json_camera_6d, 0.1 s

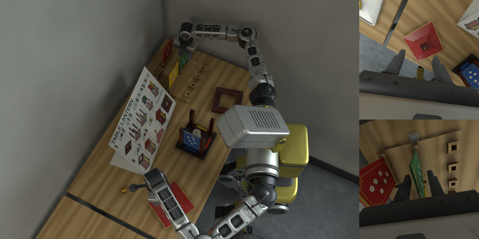R 26 -330 2143, -3 43 90, 89 42 -17, 36. L -89 305 1664, 1 46 89, 9 -89 46, 60. Base. Camera 1856, -1 -46 -89
{"right": {"position": [0.026, -0.330, 2.143], "rotation": [0.453, -0.797, 0.399, 0.891, 0.422, -0.168], "gripper": 0.036}, "left": {"position": [-0.089, 0.305, 1.664], "rotation": [-0.995, -0.080, 0.053, 0.095, -0.885, 0.455], "gripper": 0.060}, "base": [0.000, 0.000, 0.000]}

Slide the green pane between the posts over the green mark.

{"right": {"position": [0.025, -0.330, 2.142], "rotation": [0.453, -0.797, 0.399, 0.891, 0.422, -0.168], "gripper": 0.036}, "left": {"position": [-0.089, 0.305, 1.664], "rotation": [-0.995, -0.080, 0.052, 0.095, -0.885, 0.455], "gripper": 0.060}, "base": [0.000, 0.000, 0.000]}
